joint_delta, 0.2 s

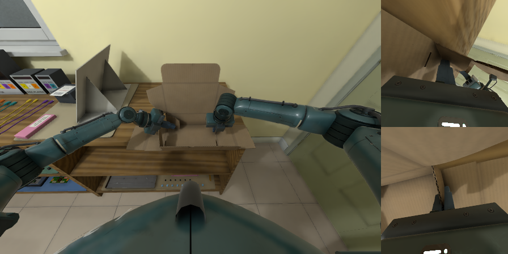R joints 78 32 -91 95 61 -75 66, 538 -120 818, 35 1 -94, 1 -100 0, 2. L joints 55 43 -68 89 100 -40 46, 548 89 830, 31 -76 -58, 22 -53 82, 0. Torso joints 332. Base. Head 0 45. Camera 108 0 1263, 71 0 -71, 0 -100 0

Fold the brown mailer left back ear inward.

R488496492489492512501498 L487532534496566444415500 T499 B500500500
